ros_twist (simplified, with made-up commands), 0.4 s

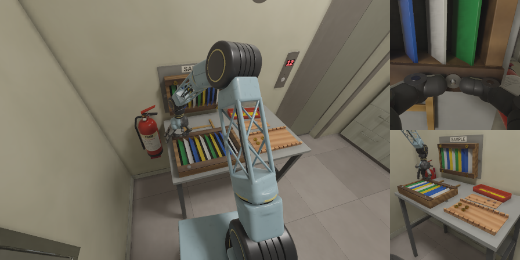R 716 190 65, 0 0 -100, -10 99 0, 14, tips 0 -22 158, 30 100 173, 0 16 160, -30 105 172. Base. Camera 21 191 796, 71 -10 -70, -15 -99 0

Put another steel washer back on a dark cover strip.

twist: {linear: {x: 0.000, y: 0.000, z: -0.003}, angular: {x: 0.00, y: 0.00, z: 0.00}}
gripper: {position: 0.016}
thumb: {thumb_x: 0.000, thumb_y: -0.013, thumb_z: 0.005}
index: {index_x: 0.000, index_y: 0.000, index_z: 0.000}
middle: {middle_x: 0.000, middle_y: 0.017, middle_z: 0.007}
ring: {ring_x: 0.000, ring_y: -0.011, ring_z: 0.010}
cmd_vel: {linear: {x: 0.000, y: 0.000}, angular: {z: 0.000}}
